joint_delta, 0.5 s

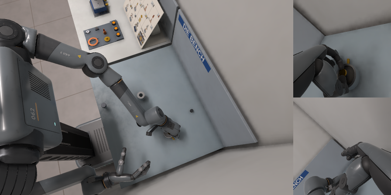R joints -58 14 -10 123 -5 24 97, 337 -266 998, 75 66 -6, 66 -75 4, 96, tips 17 -13 122, 29 106 124, 6 107 125, -18 107 121. L joints 58 -4 -97 46 35 -28 55, 549 -203 798, 1 0 -100, -74 68 0, 6, tips 17 -29 107, 25 -60 108, 6 -44 67, -13 -41 59. Torso joints 772. Camera 402 -292 1772, 9 32 -94, 94 -35 -3

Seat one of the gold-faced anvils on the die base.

R502500500499500499500500 L500498486494505507508494t501498500i500504500m500500497r500499498
